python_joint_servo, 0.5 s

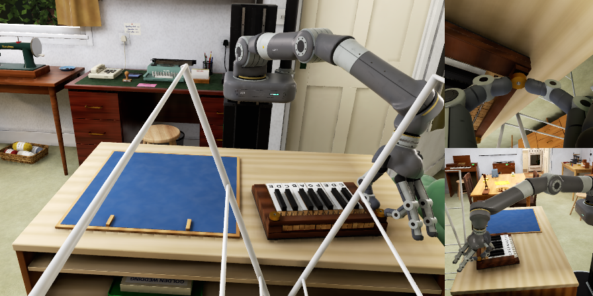R joints -27 72 0 34 -36 83 -25, 787 315 65, 16 -14 -98, 84 54 6, 17, tips 0 -22 158, 30 114 166, 0 19 161, -30 114 165. Torso joints 787. Base. Camera 1553 -66 570, -91 -3 -42, -4 100 3
arm.servo_j([-0.476, 1.259, 0.005, 0.585, -0.636, 1.456, -0.444])
arm.gripper.move(0.017)
arm.move_thumb(0.000, -0.022, 0.158)
arm.move_index(0.030, 0.114, 0.166)
arm.move_middle(0.000, 0.019, 0.161)
arm.move_ring(-0.030, 0.114, 0.165)
torso.move(0.787)
base.move(0.000, 0.000, 0.000)

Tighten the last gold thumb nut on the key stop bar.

arm.servo_j([-0.481, 1.276, -0.003, 0.556, -0.637, 1.482, -0.424])
arm.gripper.move(0.002)
arm.move_thumb(0.000, -0.016, 0.155)
arm.move_index(0.030, 0.106, 0.170)
arm.move_middle(0.000, 0.008, 0.155)
arm.move_ring(-0.030, 0.105, 0.171)
